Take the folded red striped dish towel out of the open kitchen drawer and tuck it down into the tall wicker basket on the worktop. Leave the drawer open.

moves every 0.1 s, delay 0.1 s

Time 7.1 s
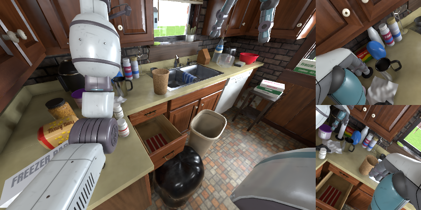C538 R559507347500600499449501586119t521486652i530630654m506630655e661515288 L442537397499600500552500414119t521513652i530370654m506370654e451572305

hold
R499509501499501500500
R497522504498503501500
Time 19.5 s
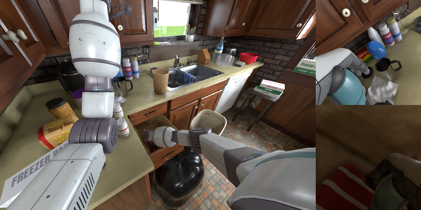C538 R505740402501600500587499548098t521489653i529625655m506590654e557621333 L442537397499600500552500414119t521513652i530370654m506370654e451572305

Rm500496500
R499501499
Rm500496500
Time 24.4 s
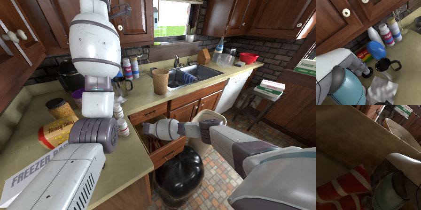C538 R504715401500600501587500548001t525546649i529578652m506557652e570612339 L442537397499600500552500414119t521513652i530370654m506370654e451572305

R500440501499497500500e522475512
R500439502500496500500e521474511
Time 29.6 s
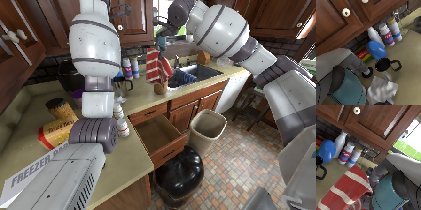C538 R505539420494598520471479593000t526547649i529577652m506557652e615540347 L442537397499600500552500414119t521513652i530370654m506370654e451572305

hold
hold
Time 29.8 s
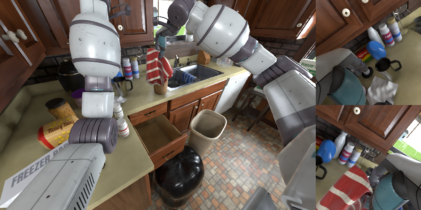C538 R505539420494598520471479593000t526547649i529577652m506557652e615540347 L442537397499600500552500414119t521513652i530370654m506370654e451572305

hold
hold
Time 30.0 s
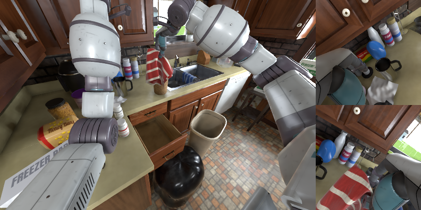C538 R505539420494598520471479593000t526547649i529577652m506557652e615540347 L442537397499600500552500414119t521513652i530370654m506370654e451572305

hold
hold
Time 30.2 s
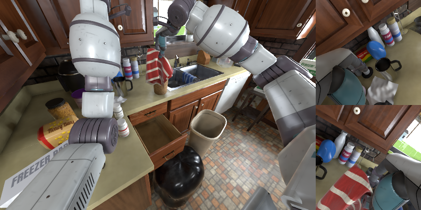C538 R505539420494598520471479593000t526547649i529577652m506557652e615540347 L442537397499600500552500414119t521513652i530370654m506370654e451572305

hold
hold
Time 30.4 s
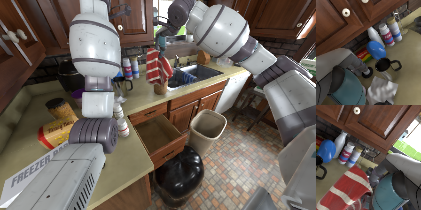C538 R505539420494598520471479593000t526547649i529577652m506557652e615540347 L442537397499600500552500414119t521513652i530370654m506370654e451572305

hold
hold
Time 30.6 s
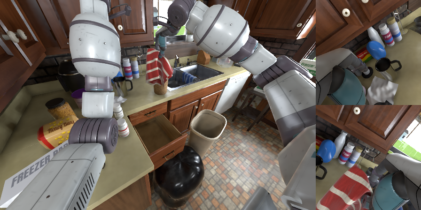C538 R505539420494598520471479593000t526547649i529577652m506557652e615540347 L442537397499600500552500414119t521513652i530370654m506370654e451572305

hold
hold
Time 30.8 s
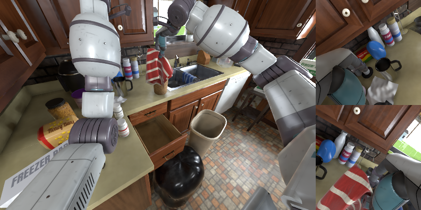C538 R505539420494598520471479593000t526547649i529577652m506557652e615540347 L442537397499600500552500414119t521513652i530370654m506370654e451572305

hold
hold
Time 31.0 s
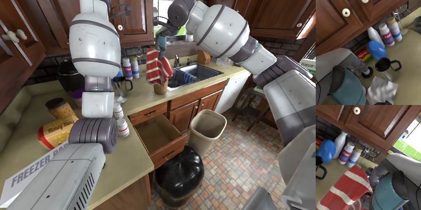C538 R505539420494598520471479593000t526547649i529577652m506557652e615540347 L442537397499600500552500414119t521513652i530370654m506370654e451572305

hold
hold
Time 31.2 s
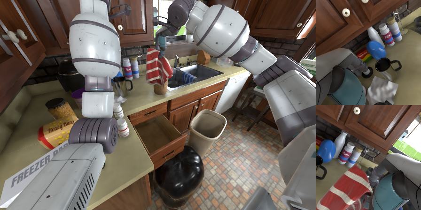C538 R505539420494598520471479593000t526547649i529577652m506557652e615540347 L442537397499600500552500414119t521513652i530370654m506370654e451572305

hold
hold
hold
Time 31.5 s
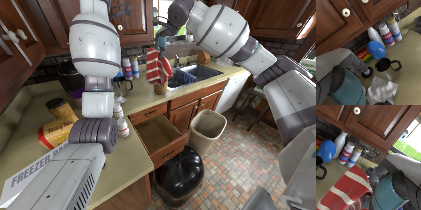C538 R505539420494598520471479593000t526547649i529577652m506557652e615540347 L442537397499600500552500414119t521513652i530370654m506370654e451572305

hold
R500493512501499498500
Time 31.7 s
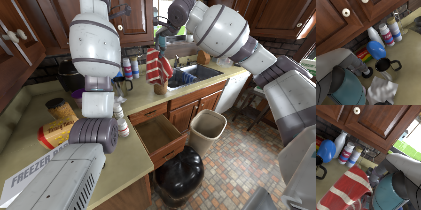C538 R505539420494598520471479593000t526547649i529577652m506557652e615540347 L442537397499600500552500414119t521513652i530370654m506370654e451572305

R501486525501498496500e488493507
R501479538502498494500e479488511
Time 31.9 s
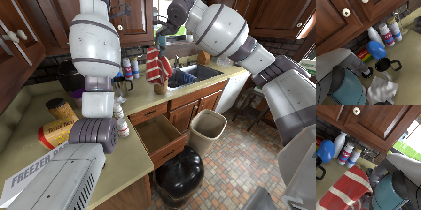C538 R505539421494598521470479593000t526547649i529577652m506557652e614540347 L442537397499600500552500414119t521513652i530370654m506370654e451572305

R502477545503497493500e476488512
R502477550504497493500e474488512
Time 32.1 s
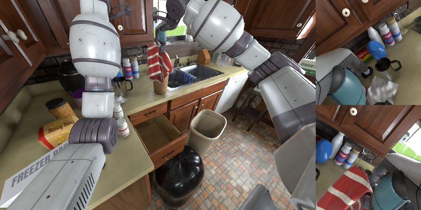C538 R506533431499598522467479592000t526547649i529577652m506557652e609538350 L442538397499600500552500414119t521513652i530370654m506370654e451573305

R504482550505497493500
R503487549505498493500
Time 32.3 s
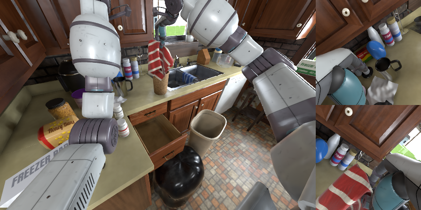C538 R507529441503597524464479591000t526547649i529577652m506557652e604536352 L442538397499600500552500414119t521513652i530370654m506370654e451573305

R503494547504498494500
R502501545504499494500
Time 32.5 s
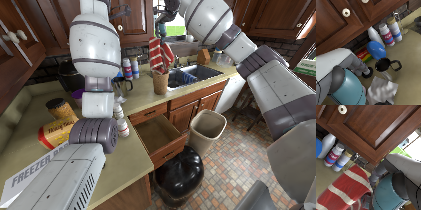C538 R507527449506596526462478590000t526547649i529577652m506557652e598534355 L442538397499600500552500414119t521513652i530370654m506370654e451573305

R502505542505500495500
R502506534504500496500
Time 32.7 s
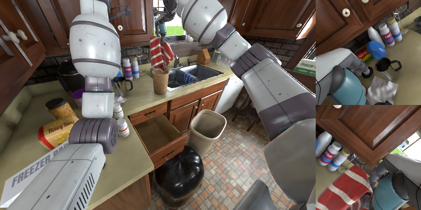C538 R508527461511595528460478589000t526547649i529577652m506557652e593533357 L442538397499600500552500414119t521513652i530370654m506370654e451573305

R502505524503500497500
R501502513
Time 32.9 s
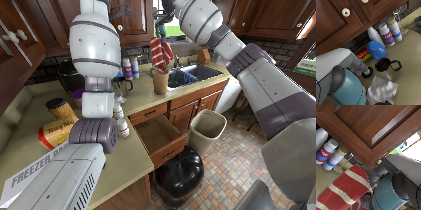C538 R509528467513594530459478588000t526547649i529577652m506557652e589532358 L442538397499600500552500414119t521513652i530370654m506370654e451573305

hold
hold
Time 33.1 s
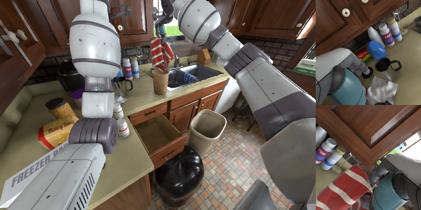C538 R509529469514594531459477588000t526547649i529577652m506557652e587532359 L442538397499600500552500414119t521513652i530370654m506370654e451573305

R500500500501500500500
R500500500
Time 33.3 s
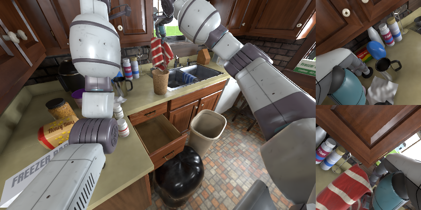C538 R509528469514594531459477588000t526547649i529577652m506557652e587533359 L442538397499600500552500414119t521513652i530370654m506370654e451573305

hold
hold
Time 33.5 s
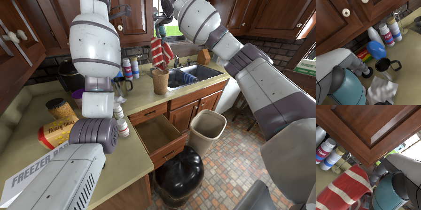C538 R509529469514594532459477588000t526547649i529577652m506557652e587533359 L442538397499600500552500414119t521513652i530370654m506370654e451573305

hold
hold
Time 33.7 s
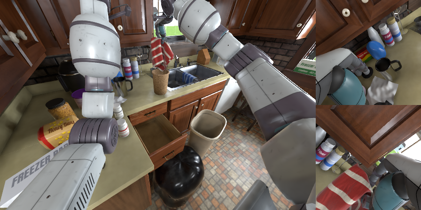C538 R509529469514594532459476588000t526547649i529577652m506557652e587533359 L442538397499600500552500414119t521513652i530370654m506370654e451573305

hold
hold
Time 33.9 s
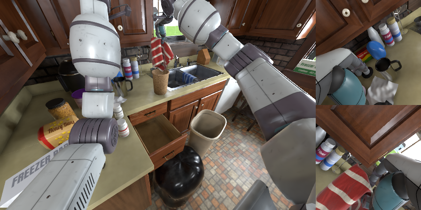C538 R509528469514594532459476588000t526547649i529577652m506557652e587533359 L442538397499600500552500414119t521513652i530370654m506370654e451573305

hold
hold
hold
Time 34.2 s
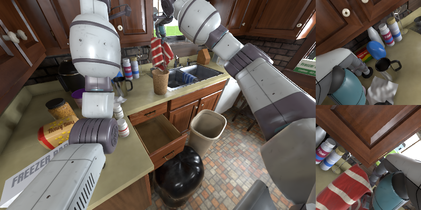C538 R509529469514594532459476588000t526547649i529577652m506557652e587533359 L442538397499600500552500414119t521513652i530370654m506370654e451573305

hold
hold
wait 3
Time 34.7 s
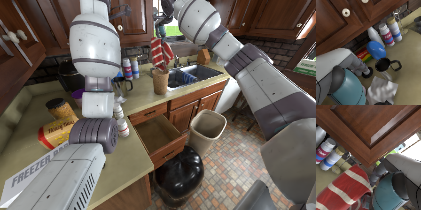C538 R509529469514594532459476588000t526547649i529577652m506557652e587533359 L442538397499600500552500414119t521513652i530370654m506370654e451573305

hold
hold
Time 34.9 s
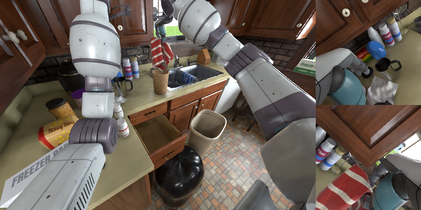C538 R509529469514594532459476588000t526547649i529577652m506557652e587533359 L442538397499600500552500414119t521513652i530370654m506370654e451573305

R502511502500500499500e504502499
R504522504e508506498
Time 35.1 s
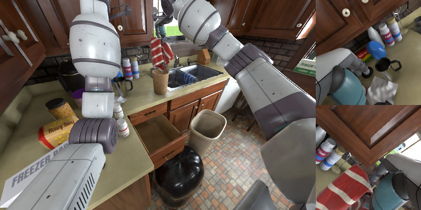C538 R509529469514594532459476588000t526547649i529577652m506557652e587533359 L442538397499600500552500414119t521513652i530370654m506370654e451573305

R506531506501500498500
R506531506
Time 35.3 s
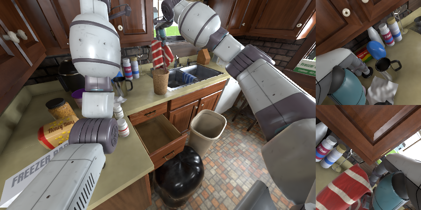C538 R510534470516593532459477588000t526547649i529577652m506557652e589534358 L442537397500600500552500414119t521513652i530370654m506370654e451572305

R503533503499500500500
R500531499497500503500
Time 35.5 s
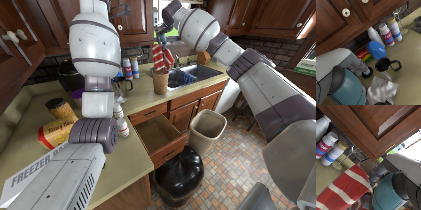C538 R511539471517593533458477588000t526547649i529577652m506557652e591536358 L442537397499600500552500414119t521513652i530370654m506370654e451572305

R494528494494500505500
R491524490493501507500
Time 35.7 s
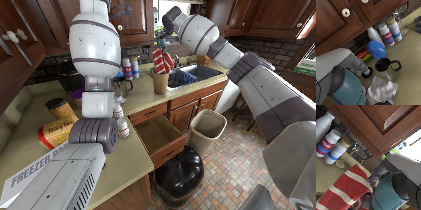C538 R511546471515594531459478588000t526547649i529577652m506557652e592539357 L442537397499600500552500414119t521513652i530370654m506370654e451572305

R489522488492501508500e502506500
R490523488491501508500
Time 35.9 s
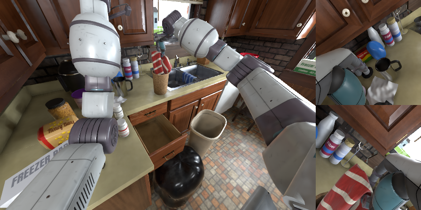C538 R509552468509596525461480590000t526547649i529577652m506557652e592542357 L442537397499600500552500414119t521513652i530370654m506370654e451572305

R491524489492500507500
R493526490493500505500
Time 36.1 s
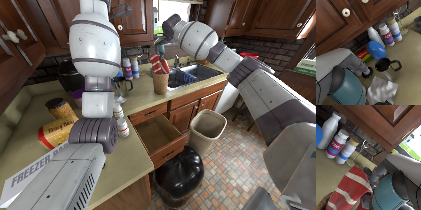C538 R506556466504598519462484591000t526547649i529577652m506557652e593543357 L442537397499600500552500414119t521513652i530370654m506370654e451572305

R497527493494500503500
R500525496494501502500
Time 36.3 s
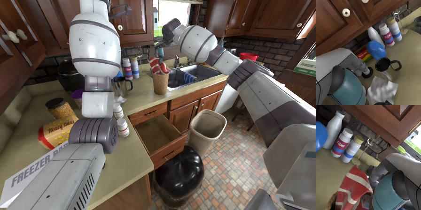C538 R505562463501599515463487592000t526547649i529577652m506557652e594545357 L442537397499600500552500414119t521513652i530370654m506370654e451572305

R501526497495500501500
R501526497496500500500
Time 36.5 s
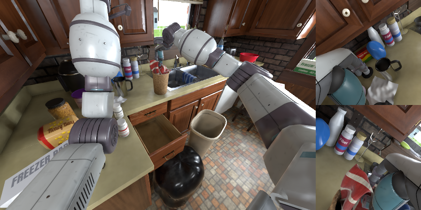C538 R505567463500599511463490593000t526547649i529577652m506557652e594547356 L442537397499600500552500414119t521513652i530370654m506370654e451572305

R502526497496500500500e504505498
R502525498496500500500
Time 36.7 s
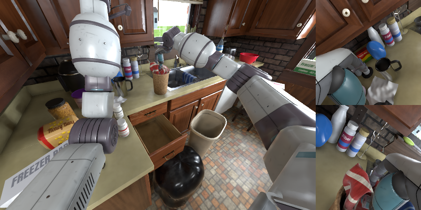C538 R505573462500600508463493593000t526547649i529577652m506557652e595549356 L442537397499600500552500414119t521513652i530370654m506370654e451572305

R503525498496500500500
R502526498496500500500
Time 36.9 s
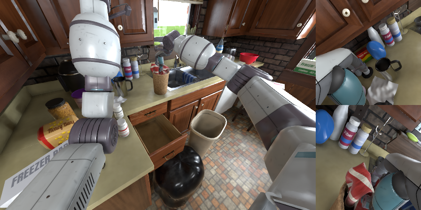C538 R506578461500600505463495593000t526548649i529577652m506557652e595550356 L442537397499600500552500414119t521513652i530370654m506370654e451572305

R502524498496500500500
R501518498497500500500
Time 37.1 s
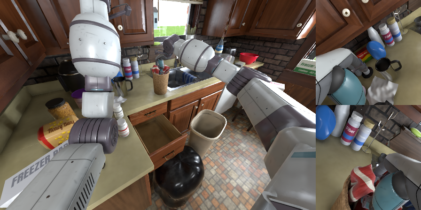C538 R506583461500600502463498593000t526548649i529577652m506557652e596552355 L442537397499600500552500414119t521513652i530370654m506370654e451572305

R501502497
R502484496
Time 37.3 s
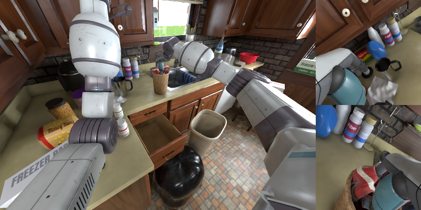C538 R506587460500600500463500593000t526548649i529577652m506557652e596553355 L442537397499600500552500414119t521513652i530370654m506370654e451572305

R502475496
R501479496
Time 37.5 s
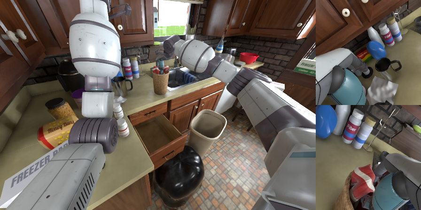C538 R507582459500600501463499593000t526548649i529577652m506557652e596553355 L442537397499600500552500414119t521513652i530370654m506370654e451572305

R500487498
R500495500499500500500
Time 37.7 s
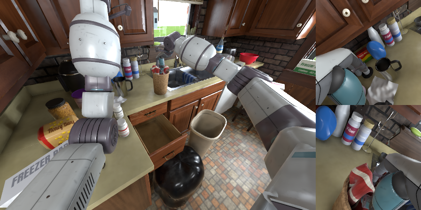C538 R507578459500600501463499593000t526548649i529577652m506557652e596551356 L442537397499600500552500414119t521513652i530370654m506370654e451572305

hold
hold
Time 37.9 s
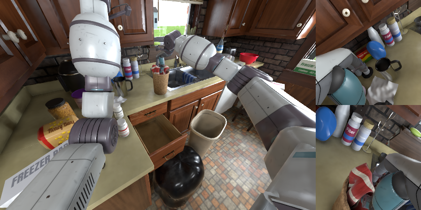C538 R507578459500600500463500593000t526548649i529577651m506557652e596551355 L442537397499600500552500414119t521513652i530370654m506370654e451572305

hold
hold
hold
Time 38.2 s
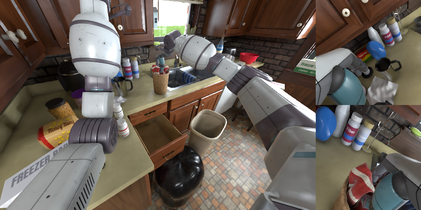C538 R507578459500600500463500593000t526548649i529577652m506557652e596551355 L442537397499600500552500414119t521513652i530370654m506370654e451572305

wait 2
Rt497505498
Rt497502500i500501500m500500499
Rt496489503i500508502m499517503
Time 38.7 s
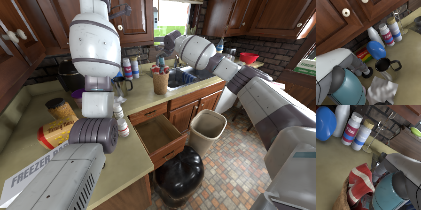C538 R507578459500600500463500593000t526548649i529577652m506557652e596551355 L442537397499600500552500414119t521513652i530370654m506370654e451572305

Rt495477504i501516503m499533504
Rt496473504i501516502m500536503
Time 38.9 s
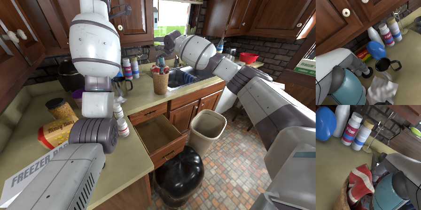C538 R507578459500600500463500593010t524543650i529582653m506565654e596551356 L442537397499600500552500414119t521513652i530370654m506370654e451572305

Rm500522500
Rm500510498
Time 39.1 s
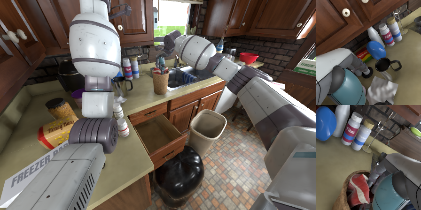C538 R507578459500600500463500593046t521525653i530593654m506590656e596551355 L442537397499600500552500414119t521513652i530370654m506370654e451572305

Rm500503499
hold
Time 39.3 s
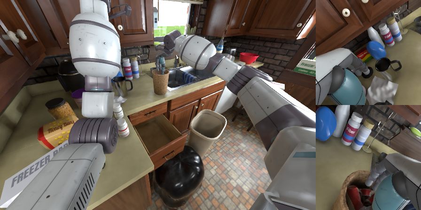C538 R507578459500600500463500593053t521521653i530595654m506595654e596551355 L442537397499600500552500414119t521513652i530370654m506370654e451572305

hold
hold
R500492500501500500500
